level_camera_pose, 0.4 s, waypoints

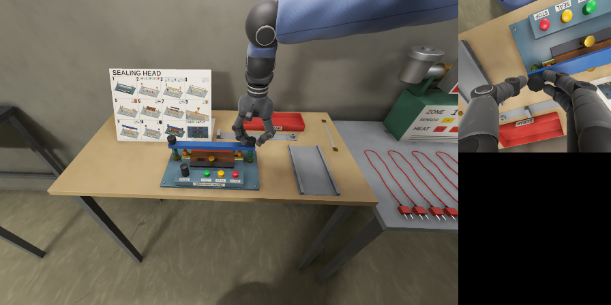R 81 452 540, 0 100 0, -91 0 41, 29, tips 0 -26 176, 15 24 177, -15 28 179. Base. Head -4 43. Camera 574, 0 69 72, 100 0 0
R520613385500600500409500541029t500500500i500500500m500500500 B500500500 E500500

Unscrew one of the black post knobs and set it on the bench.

R520613384499600500459500591031t500498501i500501501m500499500
